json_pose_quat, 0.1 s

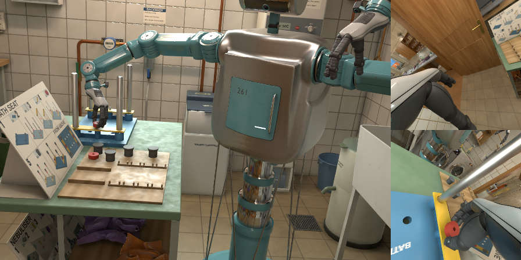R 324 -600 88, 16 -3 -99, 20 98 1, 39, tips 13 20 125, 22 74 126, 4 73 125. L 355 360 474, 1 0 -100, -97 26 -1, 96, tips 15 12 123, 21 -106 124, 4 -106 125. Base. Camera 1266 641 610, -75 -58 -33, -63 77 8
{"right": {"position": [0.324, -0.600, 0.088], "rotation": [0.079, 0.101, 0.992, -0.005], "gripper": 0.039, "thumb": [0.013, 0.020, 0.125], "index": [0.022, 0.074, 0.126], "middle": [0.004, 0.073, 0.125]}, "left": {"position": [0.355, 0.360, 0.474], "rotation": [0.002, -0.609, 0.793, -0.002], "gripper": 0.096, "thumb": [0.015, 0.012, 0.123], "index": [0.021, -0.106, 0.124], "middle": [0.004, -0.106, 0.125]}, "base": [0.000, 0.000, 0.000]}

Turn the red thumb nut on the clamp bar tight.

{"right": {"position": [0.323, -0.601, 0.087], "rotation": [0.176, -0.112, 0.978, 0.024], "thumb": [0.015, 0.019, 0.124], "middle": [0.004, 0.073, 0.126]}, "left": {"position": [0.354, 0.360, 0.474]}}
